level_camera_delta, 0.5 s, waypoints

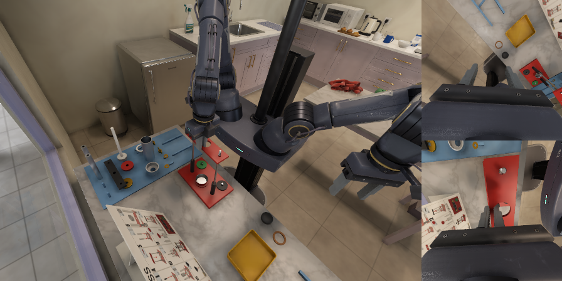R 11 493 478, 0 100 0, 76 0 65, 9. L 392 397 254, 0 100 0, -99 0 12, 63. Base. Camera 762, 7 70 72, 100 -9 0

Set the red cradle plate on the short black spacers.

R500615500500500500498 L500500500 B500500500
